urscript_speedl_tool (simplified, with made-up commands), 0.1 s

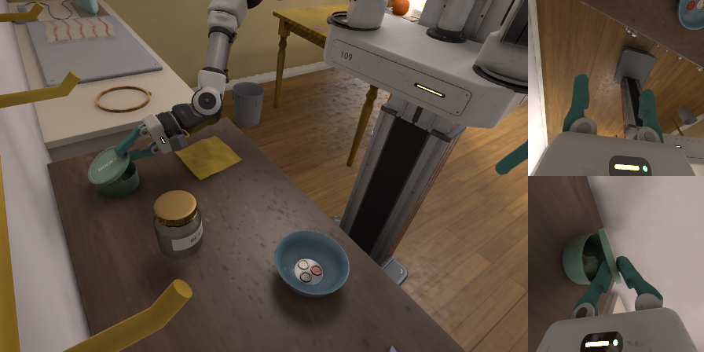R -248 406 510, -80 30 -52, -25 -95 -17, 2. L 356 232 283, 0 100 0, -66 0 75, 72. Camera 479, 5 66 75, 100 -8 0

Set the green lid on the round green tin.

right: speedl(in_tool([0.001, -0.022, -0.016, 0.00, 0.00, 0.00]), a=5)
right: rq_move(255)
left: speedl(in_tool([0.000, 0.000, 0.000, 0.00, 0.00, 0.00]), a=5)
left: rq_move(0)
